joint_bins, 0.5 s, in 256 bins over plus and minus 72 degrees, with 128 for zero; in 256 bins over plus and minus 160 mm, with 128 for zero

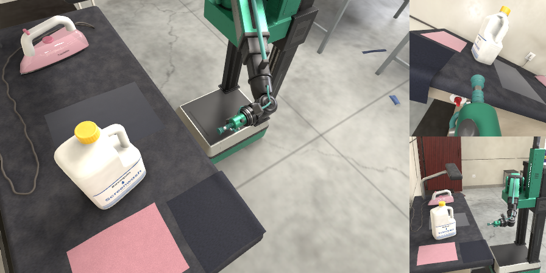R joints -65 71 41 62 -98 -66 71, 476 500 978, 100 1 -2, 2 -77 64, 40. Torso joints 674. Camera 788 829 1618, -34 -44 -83, -84 55 6

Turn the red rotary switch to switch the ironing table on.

128 126 131 131 126 127 126 255 128
